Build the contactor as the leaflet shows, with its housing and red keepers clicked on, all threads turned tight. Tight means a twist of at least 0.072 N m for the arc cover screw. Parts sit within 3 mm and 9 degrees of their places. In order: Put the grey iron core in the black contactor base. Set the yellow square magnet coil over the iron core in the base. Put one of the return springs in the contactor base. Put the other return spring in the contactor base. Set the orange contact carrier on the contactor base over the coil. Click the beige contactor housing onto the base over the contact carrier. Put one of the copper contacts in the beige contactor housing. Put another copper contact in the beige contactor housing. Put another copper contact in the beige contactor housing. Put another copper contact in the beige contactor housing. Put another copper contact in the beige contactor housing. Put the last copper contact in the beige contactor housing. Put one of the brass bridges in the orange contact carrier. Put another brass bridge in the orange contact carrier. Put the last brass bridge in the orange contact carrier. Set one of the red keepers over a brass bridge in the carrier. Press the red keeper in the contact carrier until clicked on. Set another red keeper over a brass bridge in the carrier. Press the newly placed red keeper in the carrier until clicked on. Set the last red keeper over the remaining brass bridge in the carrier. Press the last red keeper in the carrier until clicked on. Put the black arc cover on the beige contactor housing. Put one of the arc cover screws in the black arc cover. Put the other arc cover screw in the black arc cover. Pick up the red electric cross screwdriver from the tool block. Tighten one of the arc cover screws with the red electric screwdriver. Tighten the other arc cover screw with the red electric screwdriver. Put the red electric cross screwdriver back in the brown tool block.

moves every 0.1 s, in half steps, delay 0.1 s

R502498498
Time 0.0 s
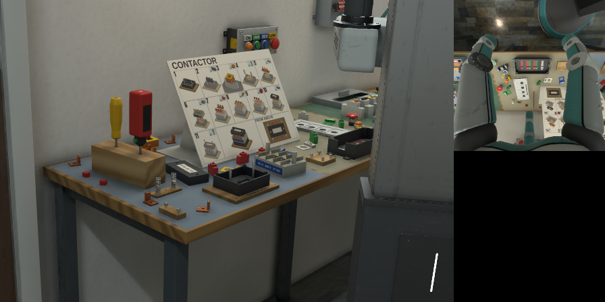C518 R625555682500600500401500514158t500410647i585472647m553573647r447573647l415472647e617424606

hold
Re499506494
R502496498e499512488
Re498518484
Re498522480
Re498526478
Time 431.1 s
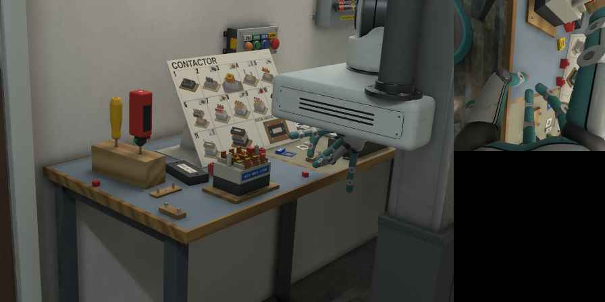C518 R563625628435575512495481598023t500481646i613463629m511516646r488516647l391464632e604478614

R492484501489488469500
R490484503487488469500
R492486503487488469500
R492490503491488469500
R492496503493488469500
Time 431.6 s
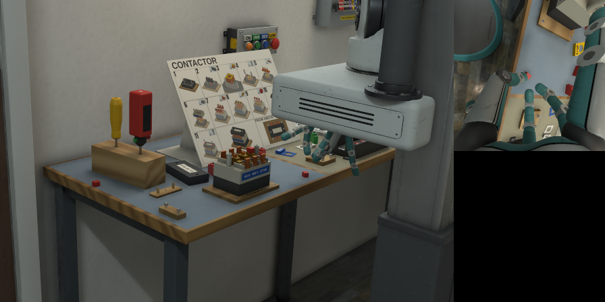C518 R562622628459591496481495598023t500481646i613463629m511516646r488516647l390465632e587466609

R490504503495488468500
R490512503499488468500
R490512501501488470500
R492512501501488472500
R494510501502490476500
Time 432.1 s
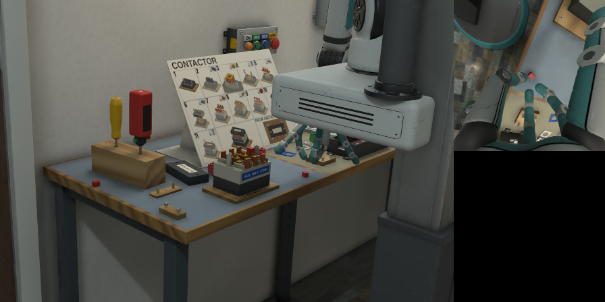C518 R560624629487599491469504595023t500481646i613463629m511516646r488516647l390465632e572464608

R494510501500492480500
R496508500500494482500
hold
hold
hold
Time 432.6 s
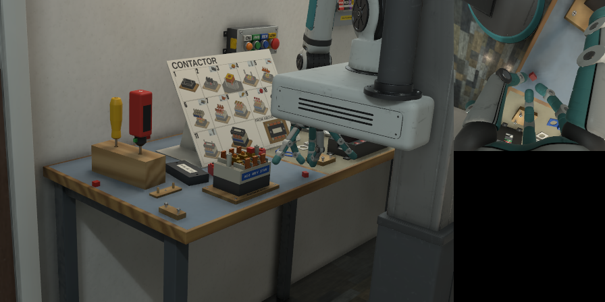C518 R559626630502600492465509593023t500481646i613463629m511516646r488516647l390465632e564466608

hold
hold
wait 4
R525498506498490504500
R548496515497478510500
R566496522496472517500
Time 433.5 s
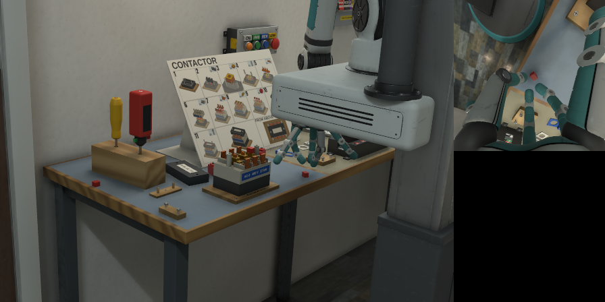C518 R561626630501600491462509592023t500481646i613463629m511516646r488516647l390465632e565466608

R573496523496468518500
R564496522497470514500
R550496515499476512500
R529498509501486506500
hold
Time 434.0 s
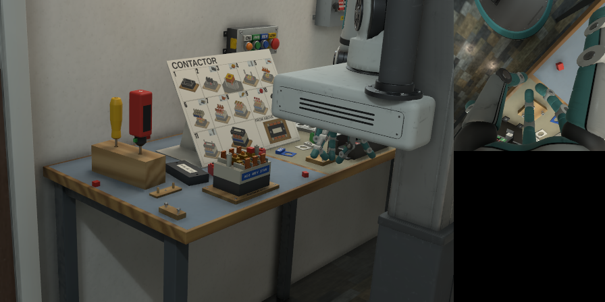C518 R577625636490599487439504579023t500481646i613463629m511516646r488516647l390465632e581467611

R500498500500498500500
hold
R500498498
hold
hold
R481500492502508496500
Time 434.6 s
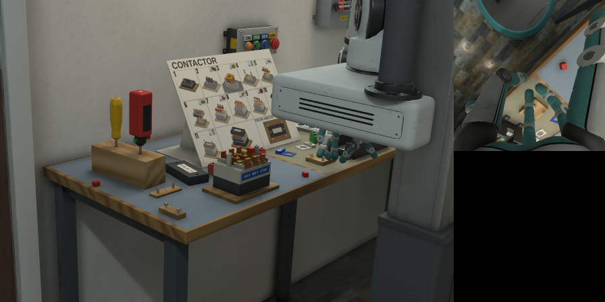C518 R578625636489599487437504578023t500481646i613463629m511516646r488516647l390465632e582468611

R456500484503520490500
R436500480505526485500
R425502475504530483500
R429502477505530485500
R442500482505526489500
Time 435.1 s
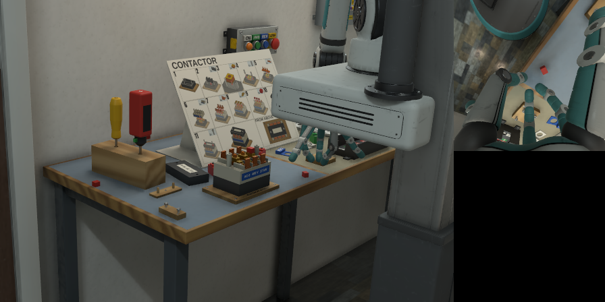C518 R564626632498600491455507589023t500481646i613463629m511516646r488516647l390465632e571466609

R463500488503518494500
R485500493
hold
R502498500
hold
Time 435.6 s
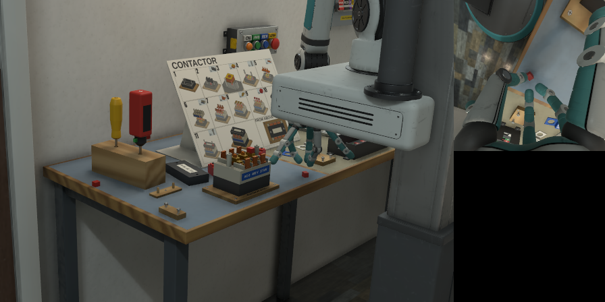C518 R557626630502600493465507593023t500481646i613463629m511516646r488516647l390465632e563466608

hold
hold
R502516498500498500500
R502532498
R502536498500498500500
R500530500
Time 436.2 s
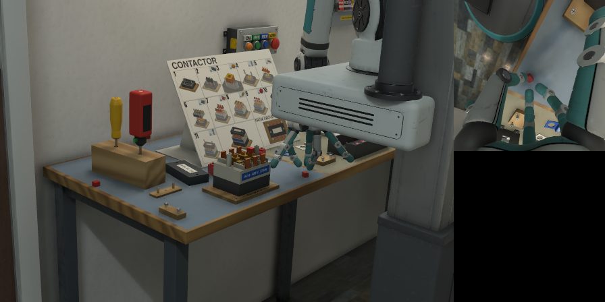C518 R557630630502600493464507593023t500481646i613463629m511516646r488516647l390465632e562469610

R500518500
R502506498
hold
hold
Rt500501500m499499500r501499500l497499497
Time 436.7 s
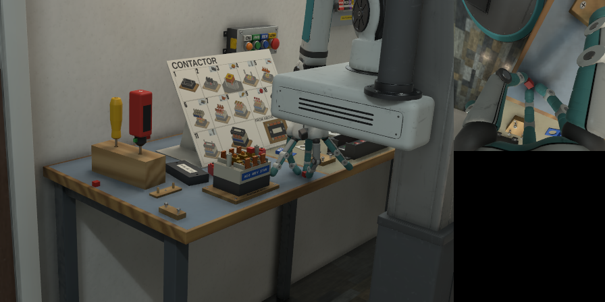C518 R557634630502600493463507593022t500481646i613463629m511516646r489516646l390465632e561472613

Rt500505500m497496500r503496500
hold
Rt500505500m497496500r503496500
Rt500501500m500499500r503496500
Rt500503498i499500501m499498498r501498498
Rt500506496i496501504m497495497r503496497l500500499
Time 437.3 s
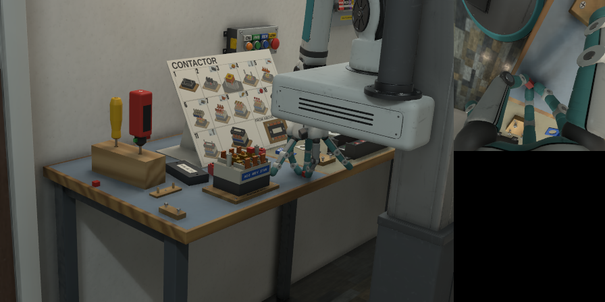C518 R557634630502600493463507593015t500485647i613463629m509513647r491513647l390464632e561472613

Rt500508495i494502505m495494496r504495496l504501503
Ri494502505l506502505
Ri494502505l505501504
Ri494502505m497494497
Ri494502505l501500501
